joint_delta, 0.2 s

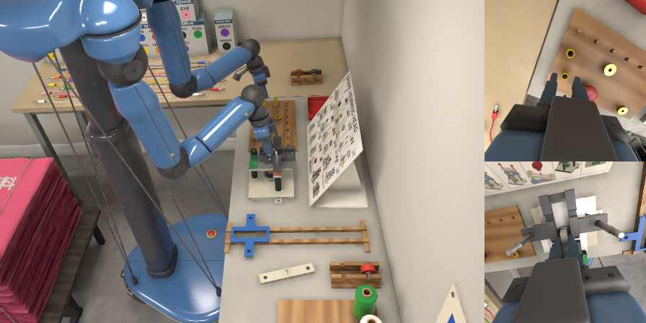R joints -42 2 108 -7 -102 40, 387 26 149, 18 0 -98, 0 -100 0, 14. L joints 43 -5 102 4 -88 -28, 354 449 76, 16 5 -99, 26 -96 0, 32. Torso joints 755. Base. Camera 453 -1087 1175, -10 71 -69, 99 6 -9

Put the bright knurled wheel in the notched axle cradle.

R500500499500500500520 B500500500
